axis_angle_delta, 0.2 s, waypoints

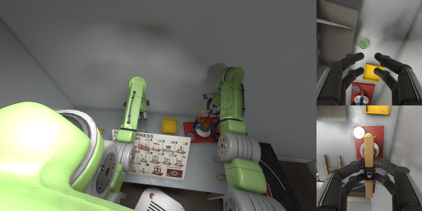R 641 -40 272, 0 0 -100, 89 46 0, 12, tips 18 -14 146, 18 15 146, -18 17 146, -18 -18 146. L 442 328 229, 0 0 -100, 82 57 0, 21, tips 19 18 147, 18 -19 147, -18 -19 147, -18 19 147. Base. Head 28 50. Camera 103 37 855, 56 30 -77, 47 -88 0

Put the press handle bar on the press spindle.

right position: 0.0 0.0 -0.2; rotation: -0.21 0.00 0.98 0.2; gripper: 0.1; thumb: 0.0 1.3 -0.6; index: 0.0 -1.9 -0.8; middle: 0.0 -2.0 -0.8; ring: 0.0 2.0 -0.8
left position: -0.1 -0.1 0.0; rotation: 0.55 -0.03 -0.84 0.4; index: 0.0 -0.1 0.0; middle: 0.0 -0.2 0.0; ring: 0.0 0.0 0.0
base: 0.0 0.0 0.0
head: -0.1 0.0
